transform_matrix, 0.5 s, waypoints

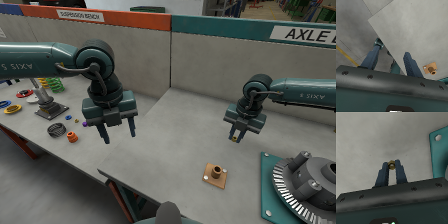R 469 -243 57, 1 0 -100, -57 -82 -1, 16. L 386 133 164, 0 0 -100, 36 -93 0, 58. Base. Camera 115 1 473, 77 0 -64, 0 -100 0
right matrix: 0.822 -0.570 0.006 0.469 -0.570 -0.822 0.004 -0.243 0.003 -0.007 -1.000 0.057; gripper: 0.016
left matrix: 0.934 0.357 0.000 0.386 0.357 -0.934 0.002 0.133 0.000 -0.002 -1.000 0.164; gripper: 0.058
base: 0.000 0.000 0.000

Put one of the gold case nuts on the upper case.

right matrix: 0.986 -0.169 -0.002 0.394 -0.169 -0.986 0.003 -0.333 -0.002 -0.002 -1.000 0.155; gripper: 0.000
left matrix: 0.934 0.357 0.000 0.386 0.357 -0.934 0.003 0.133 0.001 -0.003 -1.000 0.164
